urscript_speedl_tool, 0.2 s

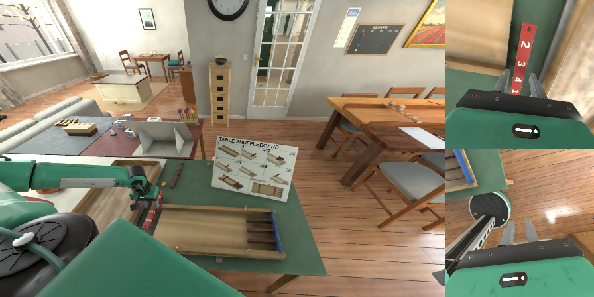R 465 396 59, 0 100 0, 100 0 -4, 24. L -343 669 371, 0 100 -1, -100 0 4, 44. Base. Head 26 40. Camera 737, 0 65 76, 100 0 0

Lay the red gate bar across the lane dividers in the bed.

speedl(in_tool([0.000, 0.000, 0.000, 0.00, 0.00, 0.00]), a=5) # right
rq_move(200) # right
speedl(in_tool([0.000, 0.000, 0.090, 0.00, 0.00, 0.05]), a=5) # left
rq_move(153) # left
set_base([0.000, 0.000, 0.00])
set_head([0.00, 0.00])
